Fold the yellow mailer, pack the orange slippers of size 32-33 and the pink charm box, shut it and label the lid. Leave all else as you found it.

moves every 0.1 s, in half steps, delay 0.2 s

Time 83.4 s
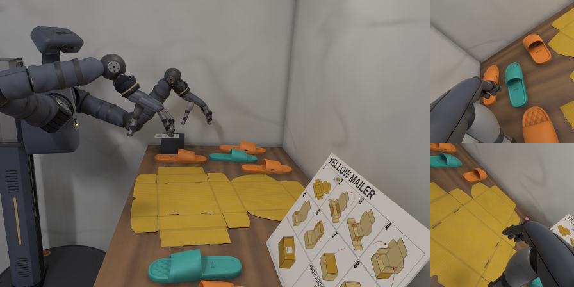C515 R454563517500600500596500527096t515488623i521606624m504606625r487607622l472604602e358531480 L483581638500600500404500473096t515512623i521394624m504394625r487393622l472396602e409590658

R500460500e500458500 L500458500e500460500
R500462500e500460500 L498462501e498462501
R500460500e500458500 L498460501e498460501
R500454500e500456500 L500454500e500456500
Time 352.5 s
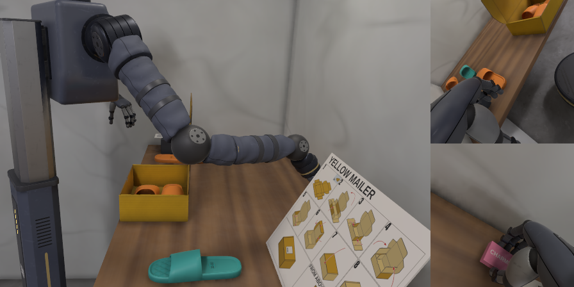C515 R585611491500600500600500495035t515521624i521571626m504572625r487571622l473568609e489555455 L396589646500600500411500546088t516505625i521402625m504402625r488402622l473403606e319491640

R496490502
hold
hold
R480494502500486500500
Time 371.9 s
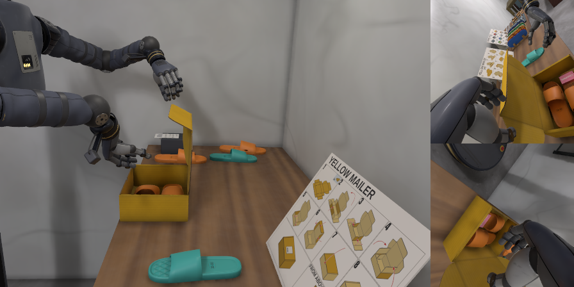C515 R452575482571550550429550550050t515513625i521579626m504578626r488578622l473581609e386521390 L461544565532594489468522592048t515485625i521421626m504422625r487422622l472421609e385522645

R596470450511498551500t500507499i500497499m500498499 L517532577505552472500t500495500i500503500m500502500
R599478481511498549500t500505500i500499500m500499500 L519538574505552472500t500499500i500500499m500501500
R587486505508498544500t500504500i500498500m500499500 L516542564505554472500i500499500
R568494520504498532500t500501500i500501500m500501500 L512546548507558471500t500501500m500499500
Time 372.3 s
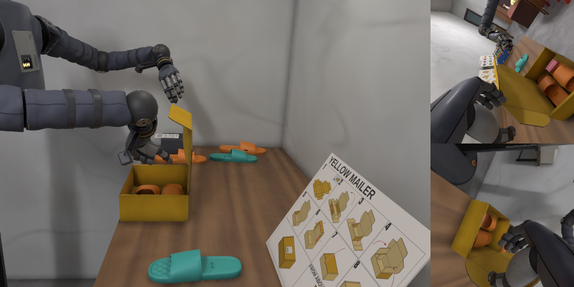C515 R472569469546568558415514551044t515516624i521576625m504576625r488577622l473579609e401526400 L465550582544586476511521597043t515482625i521425625m504424625r487423622l472421609e379524647

R540498519502500520500 L505552518507558471500
R515500510 L498558483506558469500e537526471
Rt500499500 L495556462507552471500
L496546459506542477500
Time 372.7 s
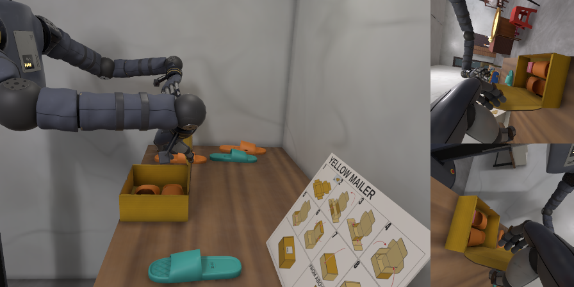C515 R481568472534572560414498550044t515517624i521576625m504577625r488577622l473579609e413527412 L468560587548578461549513586045t515483625i521423626m504423625r487423622l472421609e383529644

L496532472504528486500
L499514489503512494500
hold
L498498501
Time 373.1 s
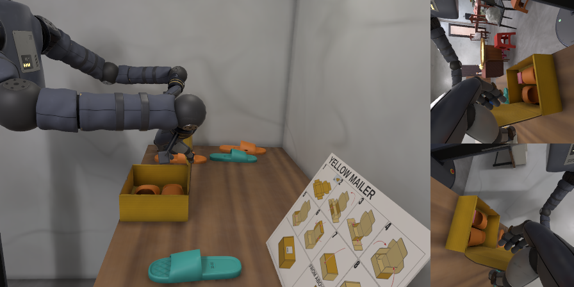C515 R481568472534572560414498551045t515517624i521577625m504577625r488577622l473579609e413527412 L467568580547573450572501570045t515483625i521423626m504423625r487423622l472421609e389534638

hold
hold
R509516513499500503500 L515516490499500503500
R518532529500500504500 L526532481498502505500
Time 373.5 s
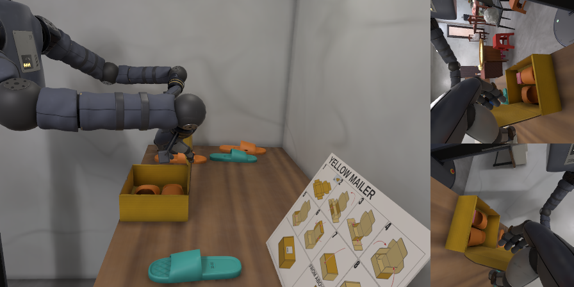C515 R481568472534572560414499551045t515517624i521577625m504577625r488577622l473579609e413527412 L466568580547573450572501570045t515483625i521423626m504423625r487423622l472421609e389534638

R520540537 L531540474
R518540533499502503500e521508534 L531540474
R515536528 L523536476
R512528523 L516528480
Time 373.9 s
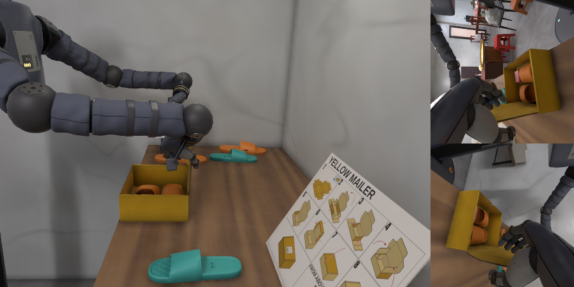C515 R484575478532573560414496551045t515517624i521577625m504577625r488577622l473579609e417529418 L472575576545574449572503569045t515483625i521423626m504423625r487423622l472421609e394536633

R506516515 L509516488e514496492
L504506495e508482507
Rt500501500r500499500 Lt500499500i500502500m500501500r500501500e504480512
R497500499t500505500i500495500m500495500r500495500l500496500 L496500500500498500500t500494500i500506500m500505500r500505500l500504500
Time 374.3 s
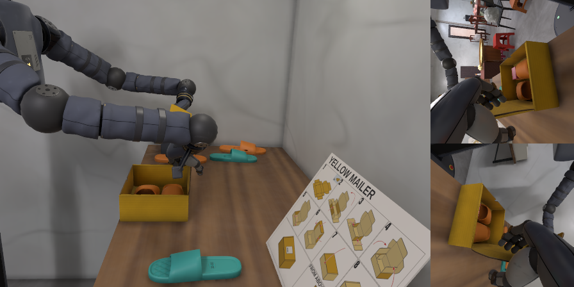C515 R487580482532574560414496551045t515517624i521577625m504577625r488577622l473579609e420530424 L475580572545574449572503569045t515483625i521423626m504423625r487423622l472421609e398538628

R493500499500502500500 L492498498500492500500
R489498501t500504500i500495500m500495500r500495500l500496500 L490500494500490500500t500495500i500506500m500505500r500505500l500505500
R488498499500504500500t500504500i500495500m500495500r500495500l500496500 L490498494500488500500t500495500i500506500m500505500r500505500l500505500
R488500499t500504500i500496500m500495500r500495500l500496500 L490498494500488500500t500495500i500506500m500505500r500505500l500505500
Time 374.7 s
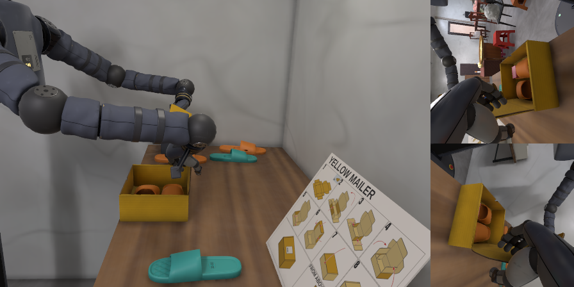C515 R486580482533574559415496552036t515521624i521572625m504572625r488573622l473576609e419531423 L474580572547574451570503572035t515478625i521428626m504427625r487427622l472424609e397536630

R490500499500504500500t500504500i500495500m500495500r500495500l500495500 L490500494500488500500t500495500i500506500m500505500r500505500l500505500
R489498501500504500500t500504500i500495500m500495500r500495500l500495500 L490500494500488500500t500495500i500506500m500505500r500505500l500505500
R489498501500504500500t500504500i500495500m500495500r500495500l500495500 L490500494501488502500t500495500i500506500m500505500r500505500l500505500
R489500501500506500500t500504500i500495500m500495500r500495500l500495500 L492498493500490500500t500499500i500507500m500505500r500505500l500505500
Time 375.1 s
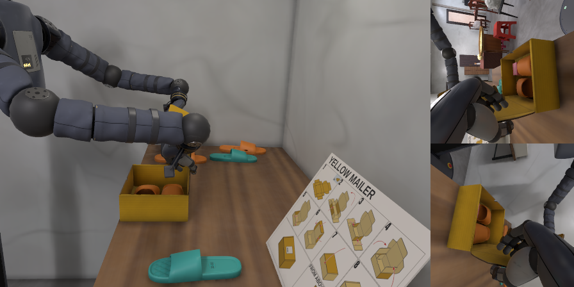C515 R484580482535574558416496554026t515525624i521566625m504566625r488567622l472570609e417531420 L472580571551574456563503578023t515473625i521436626m504434625r487434622l472431609e393536634

R489500501500506500500t500502500i500495500m500495500r500495500l500495500 L491498491500490500500i500507500m500505500r500505500l500506500
R484500504500514500500t500499500i500495500m500495500r499500500l500494500 L490498490502484499500t500501499i500507499m500505500r500505500l500506500
R478500510499524498500i500495500m500495500l500500499 L488500486502476499500i500506499m500505500r500505500l500506500
R471498513497534499500i500495500m500495500l500502500 L486500483502470499500m500505500r500505500l500506500
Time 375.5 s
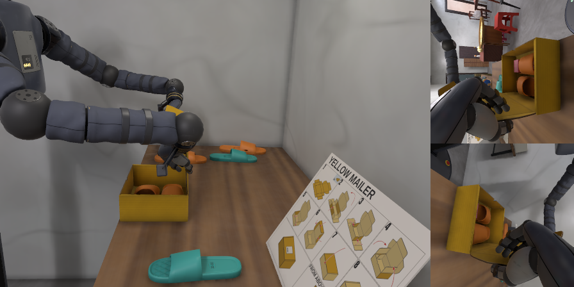C515 R481580483538574555420497560018t515526625i521559625m504559625r488561622l472563610e413532415 L470580569555574462554502584014t515472625i521446626m504441625r487441622l472439609e388536637

R468498517498538501500i500495500m500495500e455494451 L485498481501466502500i500502500m500505500r500505500
R472498520500538500500i500494500m500495500r501500500l500501500 L487498480501464502500m500505500r500500499l500500499
R477498521500538500500t500511498i500497499m500499499r501498499l500499500 L489500479502464499500t500490498i500503499m500501499r500502499l500502499
R482498521500538500500t502523494i500493496m500498498r501497499 L490500478502466499500t501480495i499508497m500502498r500502499l500501500
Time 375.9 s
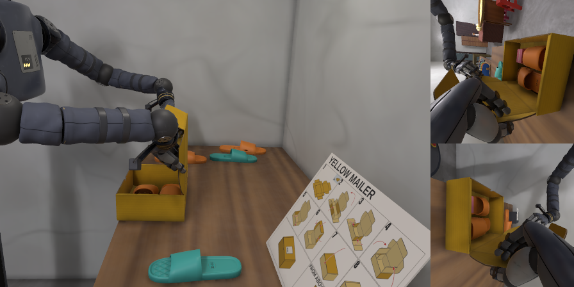C515 R476580485550575544436498577016t515523625i521554626m504554626r487563622l473565609e405532408 L468580566561575476535501594012t515474625i521449625m504446626r487445622l472444610e384535640

R484498520499540498500t503533489i499490494m500495496r500496499l500499500 L490498478500466500500t503471490i499512494m500504497
R485500522497540499500i499491495m501491495r500496499l500498500 L491498475500466500500t503473490i499510495r501503499
R487498523498540501500t501521492i499493497m501487494r500495498 L493498474500466500500i499512495m500506498l500502500
R488498525500540500500i500492496l500498500 L497500474502466499500i499513494r501504499
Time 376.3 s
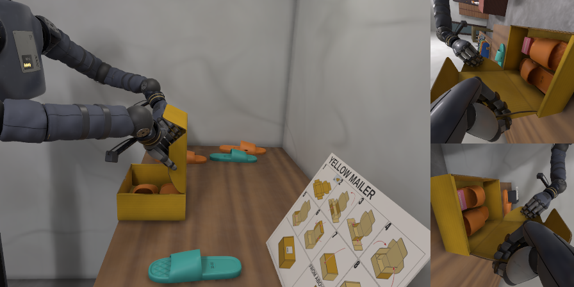C515 R473580489561575527461499592002t516534623i520547622m504556625r488561621l473564609e399530402 L466580563566575493510500599000t515465623i521453624m504449624r487446621l472444609e381534642

R490498524500540500500t501521492i500490496r500497499 L501500477503464501500t503476491i499515493m501507497r500503499
R493498524500538500500m500489495r500499500l500498500 L501500477503464501500t503476490l500501500
R495498525500540500500t501522492i498490496r500501501 L502500478502464499500t503475490l500501500
R497500524497542499500 L500502479502464499500
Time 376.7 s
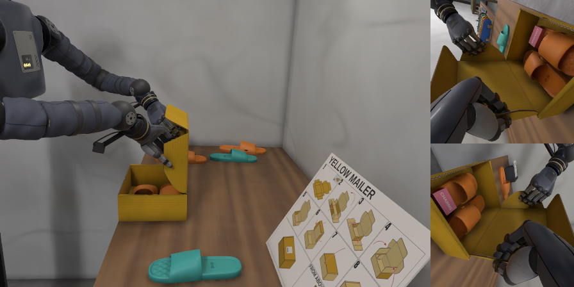C515 R470580494566575506491500600000t516534623i523546623m504552625r488557620l473562609e399532402 L466579558565575513482499598000t515465623i521453624m504450624r488448621l472446609e381544636

R498500522497542499500t501524491i497489495m501490495r500500501l500498500 L499504482503466496500
R496502518499538494500 L490510485502472487500l500501500
R490508515500530487500 L478518489503482476500
R480516509502522478500t502523491i500487493r500498499l500498499 L471526493503490469500
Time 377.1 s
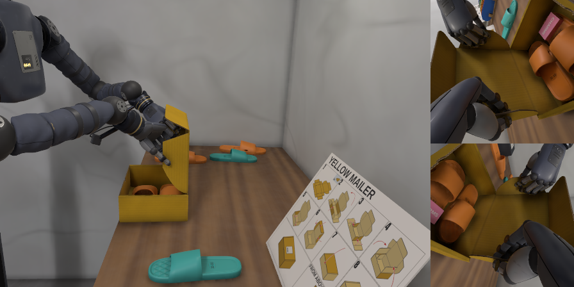C515 R470580498566575488517501599000t515535623i520547624m504551625r488557621l473560609e398542408 L465580554563573526462500592000t516465623i522454624m505450624r488448621l472447609e380552628

R471520505503516469500 L469530494503492467500l501502499
R466526500504510461500 L469534497504494466500e421540477
R468530499503506460500 L471536497504496466500e415536473
R471534497501504461500 L475540500504498466500
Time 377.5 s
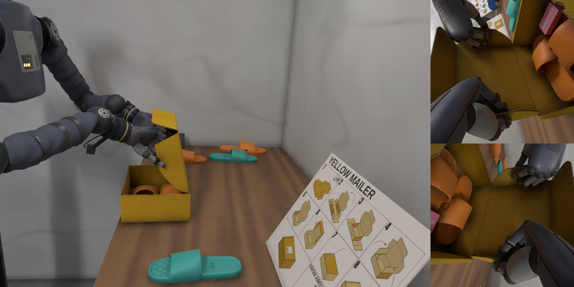C515 R465583500576562480530494595000t515534624i520546623m505550625r488556620l473558608e390554414 L460583553576557532456509589000t515465623i521454624m505450624r488448621l472448609e368562623

R474536498501502461500 L478542501504498466500e408534452
R476534497502500462500 L481540503505498468500e416530445
R481532499501500468500m500492496e401540544 L486538503504498473500e426526442
R486532499501502472500e421530543 L488538504504498478500e443520449
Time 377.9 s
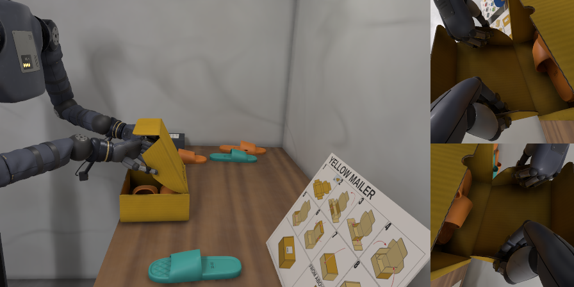C515 R459589499591535480528481594000t515534624i520546623m505550624r488555620l473557608e365567420 L455589552589532533459520589000t515465623i521454624m505450624r487448621l473448609e346570614

R487532498499502473500e460516526 L489540506504498478500e469510467
R489534497500500470500t502519493i500489495m501493497l500501501e495504507 L491540505503498476500e500502496
R494526497500498475500t501510497i500494497m501497498e513498495 L494532501501500481500e517498511
R498510496500496487500t500501500i501500500m500499500l500499500 L499518503500500491500e514498509
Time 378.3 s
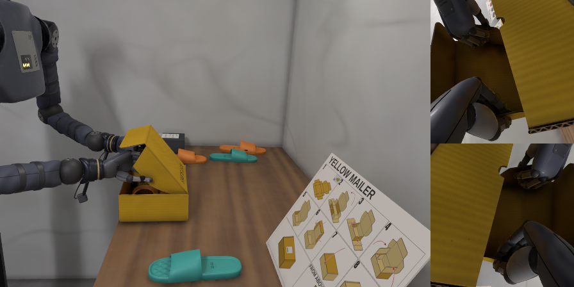C515 R456595499596519479525477594000t515534624i520546623m504550625r488555620l473558608e354571426 L452594552592517534463524590000t515465623i521454624m505450624r487448621l473448609e338572607

R502500492498496496500t500499500i500501500m500502500r500502500l500501499 L503510505t504475489i498514493l500501500e505500502
R502498492496494500500t500498500i500503500m499503500r500503500l500503499 L503508505500498500500
R492500493496496500500t500498499i500504500m500504500r500505500l500505500 L502506504
R470502496t500494499i500513501m500512500r500509501l500508501
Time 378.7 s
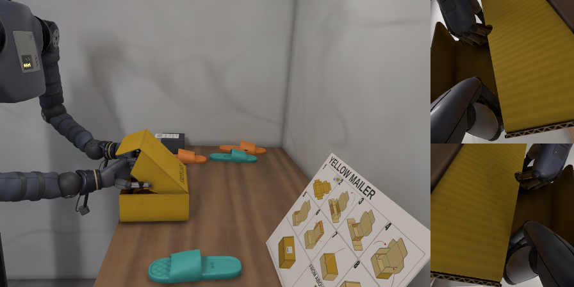C515 R456597497598510482520476595003t515531624i520547624m504551625r488556620l473558608e357570424 L451596552594510533465526590000t515465623i520454624m505450624r487448621l473448609e340572609

R445502496t500491499i500516501m500513500r500510501l500509501
R425504495t501492500i501514501m500511500r500506501
R421504493t501497500i501508501
R428504493t500503501
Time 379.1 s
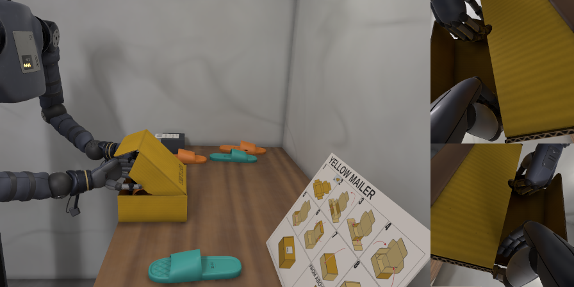C515 R448597496598510483519477596025t515523623i520562624m504564625r488567621l473568609e353568420 L451596552594510534465526590000t515465623i520454624m505450624r487448621l473448609e340572609

R448502476498498501500t500505501
R477496449495496503500
R511488419493492508500t500492500i500511500m500510500r500511500l499510500
R541476403491488516500t500482500i500519501m500517501r500513501l499519500
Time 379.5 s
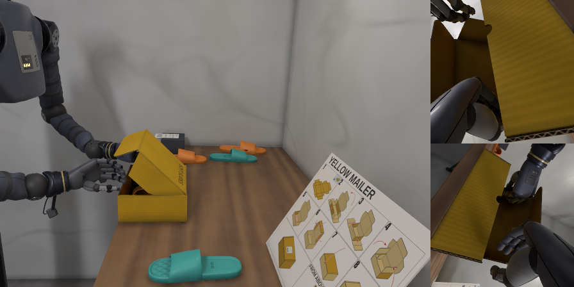C515 R434597490598511485517479596027t515525625i521567625m504567625r488567621l473570609e346561412 L451596552594510534465526590000t515465623i520454624m505450624r487448621l473448609e340572608

R559464416496494522500i500517500m500517500r500517500l500515500
R567452452507506526500 Lt505475490r500501500l499501500
R565444485519516526500l500502499
R558442507525522525500e536506503
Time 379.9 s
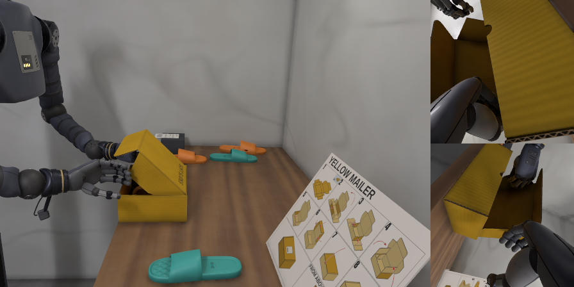C515 R443592474597523488516483597061t515509625i521585626m504585625r488584622l472587610e350549399 L451596552594510534465526590000t515465623i520454624m505450624r487448621l473448609e340572609

R553444514527524524500l500501500e563500502
R553444519530528527500e573504508
R552438529536532533500
R540434544540534535500
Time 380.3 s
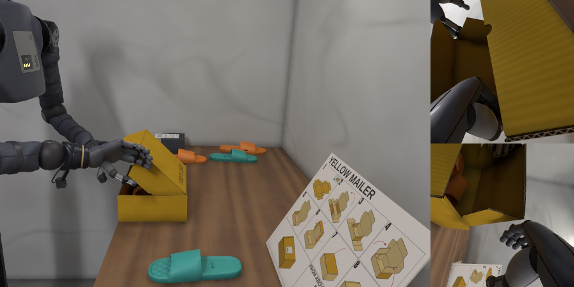C515 R455580475588543480535471589064t515507625i521586625m504587625r488587621l472589609e358548398 L451596552594510534465526590000t515465624i520454624m505450624r487447621l472447610e340572608

R523434560540534535500
R509436570539534534500
R496440577537534535500
R486450580538534536500e569554636
